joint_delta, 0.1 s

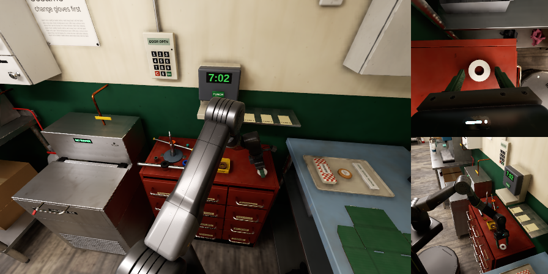R joints 58 69 64 -31 42 -92, 300 -643 20, -21 -31 -93, -83 56 0, 70. Torso joints 482. Base. Camera -95 -48 756, 68 -40 -62, -51 -86 0

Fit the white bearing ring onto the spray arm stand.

R500504501497495504500 B500500500
